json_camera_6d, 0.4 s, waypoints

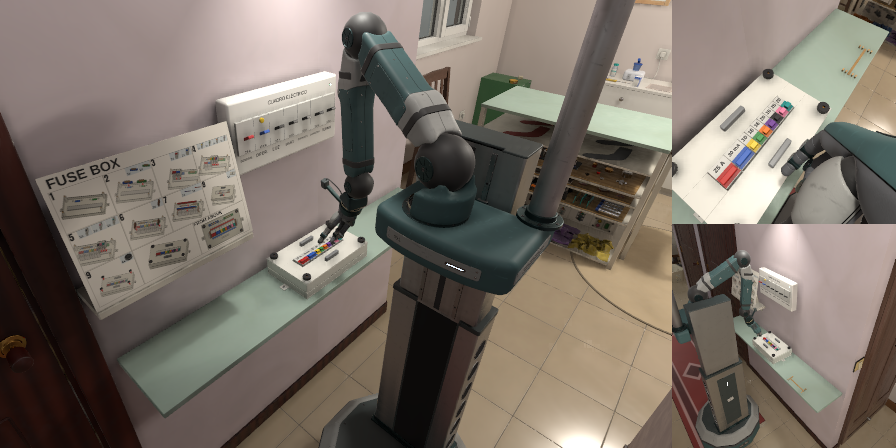R -25 46 1278, -60 76 26, 43 3 90, 40, tips 15 9 124, 15 85 125, 6 43 75. Base. Camera 936, 3 -83 -56
{"arm": {"position": [-0.025, 0.046, 1.278], "rotation": [-0.673, -0.654, 0.344, 0.432, 0.030, 0.901], "gripper": 0.040, "thumb": [0.015, 0.009, 0.124], "index": [0.015, 0.085, 0.125], "middle": [0.006, 0.043, 0.075]}, "base": [0.000, 0.000, 0.000]}

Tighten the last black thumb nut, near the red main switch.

{"done": true}
